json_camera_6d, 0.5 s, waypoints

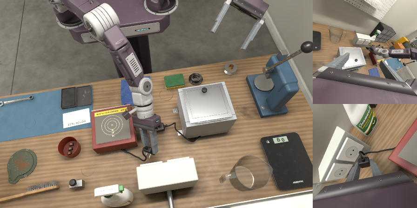R -22 179 950, 13 94 31, -74 -11 66, 35. L 250 -227 811, -46 86 22, -89 -45 -12, 110. Camera 1016, -5 -45 -89
{"right": {"position": [-0.022, 0.179, 0.950], "rotation": [-0.654, 0.319, -0.686, -0.745, -0.114, 0.657], "gripper": 0.035}, "left": {"position": [0.250, -0.227, 0.811], "rotation": [0.005, 0.247, -0.969, -0.886, -0.447, -0.119], "gripper": 0.110}}

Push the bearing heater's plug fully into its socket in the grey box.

{"right": {"position": [-0.018, 0.166, 0.964], "rotation": [-0.989, 0.146, 0.027, -0.021, -0.313, 0.949], "gripper": 0.000}, "left": {"position": [0.250, -0.227, 0.811], "rotation": [0.004, 0.246, -0.969, -0.887, -0.447, -0.117], "gripper": 0.110}}
